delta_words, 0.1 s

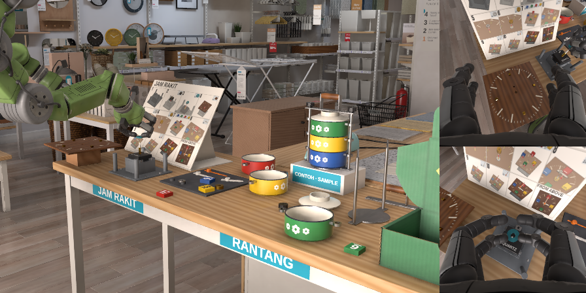R -255 326 1688, 23 67 71, 95 0 -30, 12, tips 18 -14 131, 18 14 130, -18 16 131, -18 -16 131. L -488 253 1828, 72 64 26, 34 0 -94, 126, tips 18 74 147, 18 -74 147, -18 -74 147, -18 74 147. Base. Camera 462, 0 22 98, 100 0 0

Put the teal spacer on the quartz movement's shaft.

R left 2 down 7 away 1 tipaway 0 close 1t500500500i500500500m500493496r500506496 L right 0 B500500500
